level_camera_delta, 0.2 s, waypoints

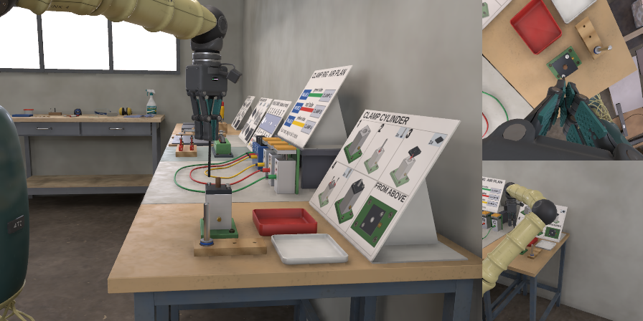R -77 95 965, -1 100 -1, -72 -1 -70, 4. Camera 315, 0 16 99, 100 -1 0

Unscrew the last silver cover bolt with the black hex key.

R504499502500558499496
